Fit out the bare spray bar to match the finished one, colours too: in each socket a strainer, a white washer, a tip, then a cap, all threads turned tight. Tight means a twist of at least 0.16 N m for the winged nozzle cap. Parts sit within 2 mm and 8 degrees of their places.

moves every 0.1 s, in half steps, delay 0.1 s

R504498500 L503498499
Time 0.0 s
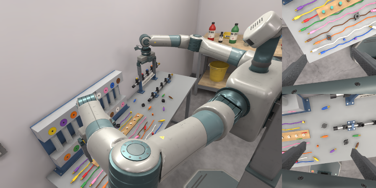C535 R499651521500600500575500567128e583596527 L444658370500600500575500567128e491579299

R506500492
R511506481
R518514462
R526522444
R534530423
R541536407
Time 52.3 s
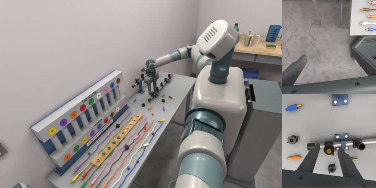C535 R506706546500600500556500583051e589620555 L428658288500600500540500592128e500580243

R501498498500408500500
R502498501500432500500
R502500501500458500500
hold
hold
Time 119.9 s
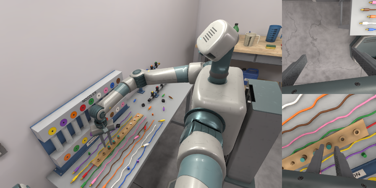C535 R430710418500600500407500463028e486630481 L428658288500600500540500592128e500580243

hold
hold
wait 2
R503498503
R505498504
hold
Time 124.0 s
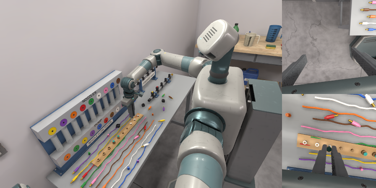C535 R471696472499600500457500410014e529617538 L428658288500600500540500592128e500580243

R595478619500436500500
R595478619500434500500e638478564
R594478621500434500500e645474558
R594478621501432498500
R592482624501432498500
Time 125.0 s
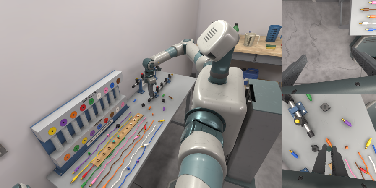C535 R505689520500600499543499410014e585612556 L428658288500600500540500592128e500580243

R566500639502438501500
R560504641502440501500
R558506641502444501500
R555508642503446499500
R553510643503450499500
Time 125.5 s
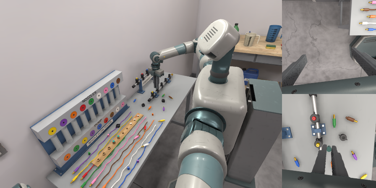C535 R516690544500600499573499431014e600611555 L428658288500600500540500592128e500580243

R551512643503452499500
R549514642502456501500
R547518636502460501500
R542524619502468501500
R534530597502474501500
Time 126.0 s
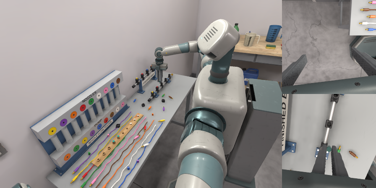C535 R526693575500600499591499460014e608613554 L428658288500600500540500592128e499580243

R523532564
R513532533503490499500
R506522511
hold
hold
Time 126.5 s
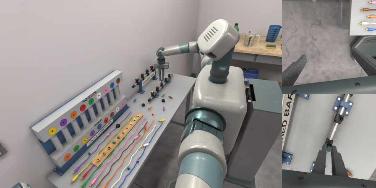C535 R530699585500600500595500468014e607614554 L428658288500600500540500592128e499580243

hold
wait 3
R499498497
hold
hold
hold
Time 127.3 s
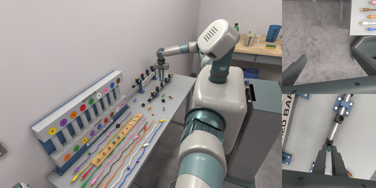C535 R530699585500600500595500469014e607614554 L428658288500600500540500592128e499580243

hold
R501506498
R503514499
R503522499
R503524499e492500503
R501522498e490498502
R501518498
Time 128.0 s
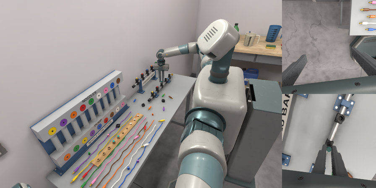C535 R530702585501600500595499469014e606614554 L428658288500600500540500592128e499580243

R501512498
hold
hold
hold
R502500501500500500511
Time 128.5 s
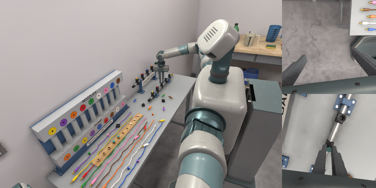C535 R530705585500600500595500469014e606614554 L428658288500600500540500592128e499580243

hold
hold
hold
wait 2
R502482496
R497466492
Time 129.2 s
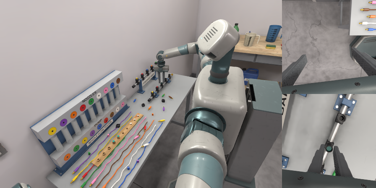C535 R530705585501600500595499469025e605614554 L428658288500600500540500592128e500580243

R486452474500498500500
R473448448500496500500
R456458418500494500500
R442472396500490500500
R433488383500488500500
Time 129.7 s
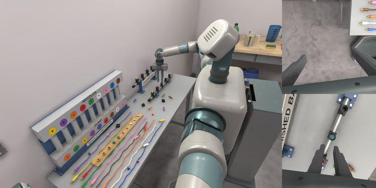C535 R524697574500600500596500471025e605613554 L428658288500600500540500592128e499580243

R432498376500486500500
R429502372499486502500e437498508
R429504372499484502500
R429504372497484501500
R431506373498482499500
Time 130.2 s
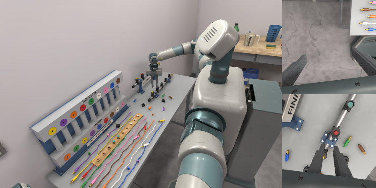C535 R509697550500600501598500481025e593613555 L428658288500600500540500592128e499580243

R429504372498482499500
R429504372500480500503e396504496
R429504372499480502500e390500491
R431506373499480502500
R431506373497480501500
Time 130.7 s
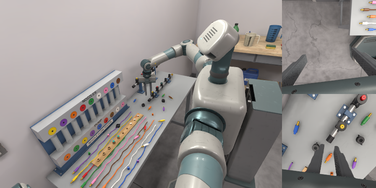C535 R495698525500600501600500494028e573613555 L428658288500600500540500592128e500580243

R430506375498482499500
R428504374498482499500
R429504372500482500500
R429504372499482502500e375506455
R429504372499482502500 Le497500501
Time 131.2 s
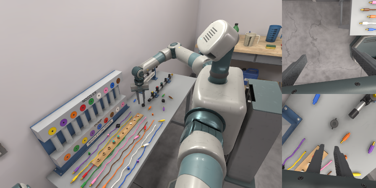C535 R480700501501600500600499506028e549616548 L428658288500600500540500592128e500580243

R430506375499482502500
R430508375499484502500
R435522379499486502500
R438532387499488502500
R451546411499490502500
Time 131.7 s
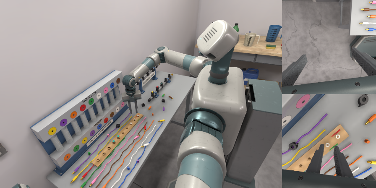C535 R466703477500600501599500517028e525618536 L428658288500600500540500592128e500580244

R467556438
R485552466
R493542486499498502500
R500526496
R501512498500498500500
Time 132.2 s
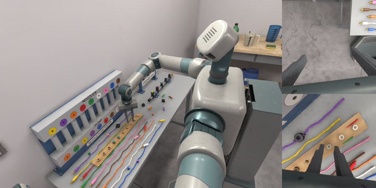C535 R462712469500600500598500520028e518624530 L428658288500600500540500592128e500579244

hold
hold
R504500502
hold
hold
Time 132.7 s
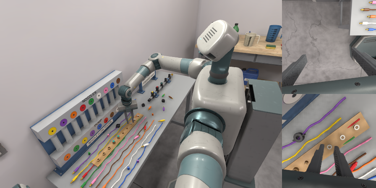C535 R462713469500600500598499521028e518624529 L428658288500600500540500592128e500579244

hold
R503498503
hold
hold
R504498502
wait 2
R504508502
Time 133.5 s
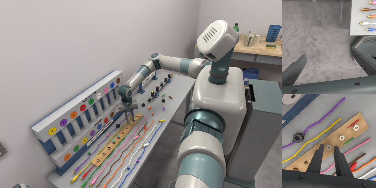C535 R462713469500600500598499521028e518624530 L428658288500600500540500592128e500579244

R502516501
R502522501
R502520501
hold
hold
